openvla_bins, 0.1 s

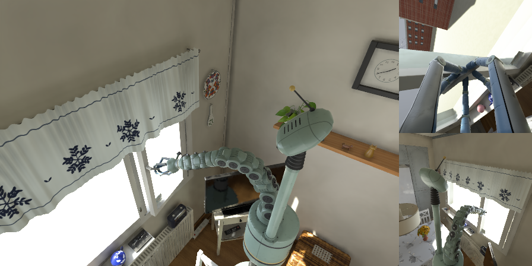R -278 229 1554, -76 20 62, 12 98 -17, 16, tips 0 -2 185, 11 -4 189, 13 18 191, -11 16 192, -15 -5 192. Camera 2566, -1 -79 -61

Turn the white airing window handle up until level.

129 125 128 140 132 124 24 128 127 129 129 128 129 128 129 129 128 128 128 127 129 129
